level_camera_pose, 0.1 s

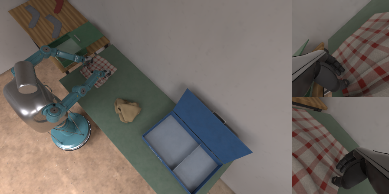R -334 1808 1040, 0 100 0, 62 0 78, 23, tips 15 28 124, 21 66 125, 4 66 125. L -526 1810 1192, 0 100 0, -62 0 -79, 23, tips 15 -28 124, 21 -67 126, 4 -66 125. Base. Camera 1827, 4 91 41, 100 -4 0
R417952510500600500562500578023t500500500i500500500m500500500 L368953548500600500438500421023t500500500i500500500m500500500 B500500500

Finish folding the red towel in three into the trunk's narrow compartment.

R417952510500600500562500578024 L369953548500600500438500421024
